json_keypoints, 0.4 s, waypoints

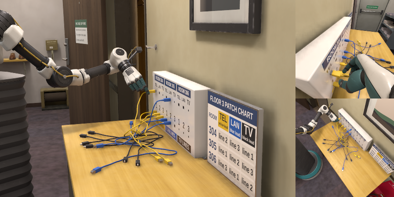R 573 -450 167, 44 -32 -84, -58 -82 0, 9, tips 15 29 124, 16 64 126, 7 43 71, -10 40 63, -22 39 57. Base. Camera -727 -1791 496, 68 70 -19, 71 -70 -2
{"arm": {"points": [519.7, -411.9, 267.3, 581.3, -438.2, 166.6, 564.3, -462.1, 166.7], "thumb": [14.5, 29.5, 124.5], "index": [15.5, 64.3, 125.9], "middle": [6.7, 43.3, 71.4], "ring": [-10.3, 40.3, 63.3], "little": [-21.6, 38.8, 57.0]}, "base": [0.0, 0.0, 0.000]}

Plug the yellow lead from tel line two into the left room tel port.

{"arm": {"points": [519.9, -414.8, 268.4, 579.8, -444.0, 168.1, 568.3, -460.6, 168.0], "thumb": [14.7, 36.6, 124.6], "index": [15.4, 56.0, 126.1], "middle": [5.7, 43.4, 73.9], "ring": [-10.3, 39.7, 66.5], "little": [-21.5, 38.8, 59.3]}, "base": [0.0, 0.1, 0.000]}
